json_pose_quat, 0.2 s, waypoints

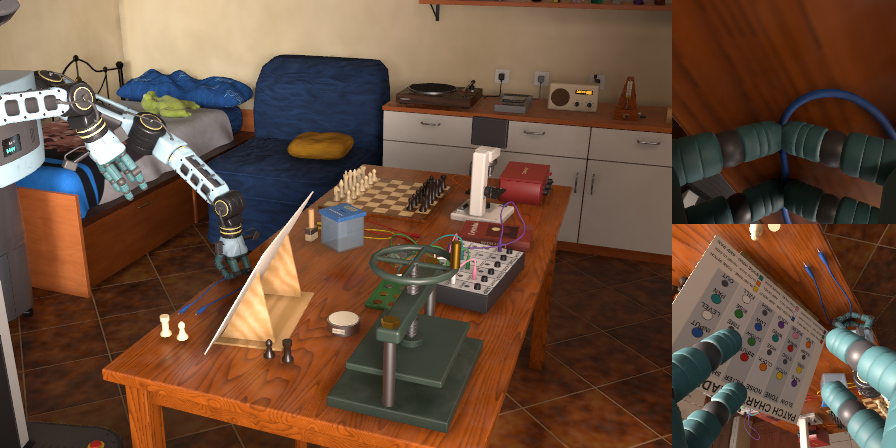R 438 -132 1146, 32 30 -90, -68 73 0, 47, tips 19 -32 131, 19 32 131, -19 32 131, -19 -32 131. L 548 245 753, 0 0 -100, 74 -67 0, 0, tips 19 5 110, 19 -7 109, -19 -6 110, -19 6 110. Base. Camera 1083 -1610 1650, -12 93 -36, 99 13 0
{"right": {"position": [0.438, -0.132, 1.146], "rotation": [0.209, -0.356, 0.907, 0.084], "gripper": 0.047, "thumb": [0.019, -0.032, 0.131], "index": [0.019, 0.032, 0.131], "middle": [-0.019, 0.032, 0.131], "ring": [-0.019, -0.032, 0.131]}, "left": {"position": [0.548, 0.245, 0.753], "rotation": [0.002, 0.915, 0.404, 0.001], "gripper": 0.000, "thumb": [0.019, 0.005, 0.110], "index": [0.019, -0.007, 0.109], "middle": [-0.019, -0.006, 0.110], "ring": [-0.019, 0.006, 0.110]}, "base": [0.000, 0.000, 0.000]}

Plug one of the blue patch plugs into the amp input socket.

{"right": {"rotation": [0.206, -0.357, 0.907, 0.081]}, "left": {"position": [0.547, 0.246, 0.781], "rotation": [0.001, 0.915, 0.404, 0.000], "thumb": [0.019, -0.010, 0.095], "index": [0.019, 0.014, 0.087], "middle": [-0.019, 0.015, 0.087], "ring": [-0.019, -0.015, 0.088]}}
